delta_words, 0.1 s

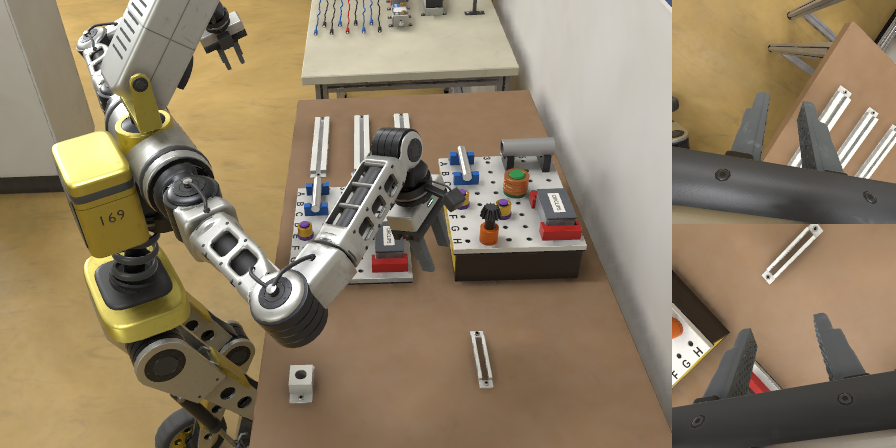R 117 751 884, 29 96 -2, -51 13 -85, 51. L -307 752 1673, 15 94 31, 92 -25 31, 26. Base. Camera 976, -4 61 79, 100 6 0

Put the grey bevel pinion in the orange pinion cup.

R right 13 down 2 near 12 tipnear 1 tipright 3 L right 0
